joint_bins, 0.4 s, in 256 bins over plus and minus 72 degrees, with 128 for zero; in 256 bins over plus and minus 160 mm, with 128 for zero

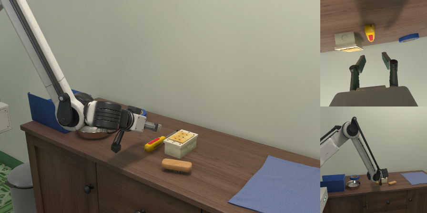R joints -20 54 155 62 77 97, 614 434 97, -7 89 -46, -100 -8 0, 52. Torso joints 345. Base. Camera 1280 -412 576, -56 75 -35, 80 60 1

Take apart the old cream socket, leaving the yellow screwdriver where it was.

127 132 132 130 124 129 99 128 128 128 128
